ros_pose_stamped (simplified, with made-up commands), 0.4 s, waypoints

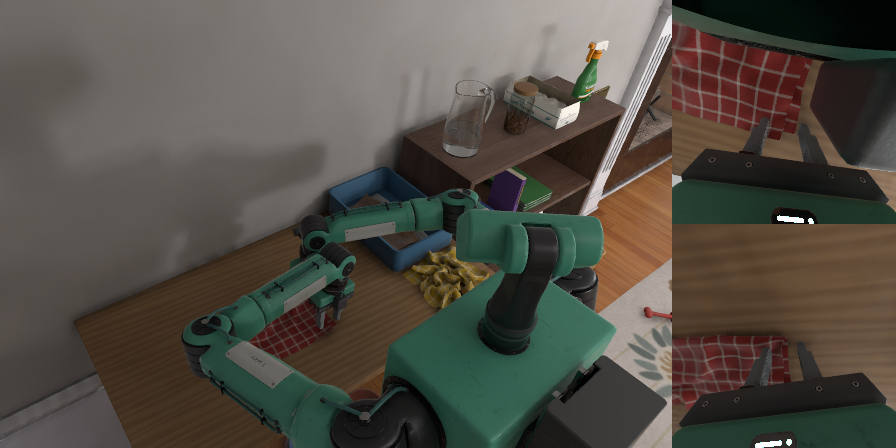R 628 -49 25, 0 8 -100, 0 -100 -8, 38. L 520 -32 24, 0 8 -100, -1 -100 -8, 44. Base. Camera -177 554 1158, 57 -49 -66, -62 -78 4
right_pose: {position: {x: 0.6280, y: -0.0487, z: 0.0249}, orientation: {x: -0.999, y: -0.001, z: -0.002, w: 0.041}}
right_gripper: {position: 0.0380}
left_pose: {position: {x: 0.5199, y: -0.0324, z: 0.0235}, orientation: {x: -0.999, y: 0.004, z: 0.001, w: 0.038}}
left_gripper: {position: 0.0443}
base: {forward: 0.0000, left: 0.0000, turn_left: 0.000}

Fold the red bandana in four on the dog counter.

right_pose: {position: {x: 0.6276, y: -0.0468, z: 0.0250}, orientation: {x: -0.999, y: -0.001, z: -0.002, w: 0.041}}
left_pose: {position: {x: 0.5193, y: -0.0302, z: 0.0233}, orientation: {x: -0.999, y: 0.004, z: 0.000, w: 0.038}}
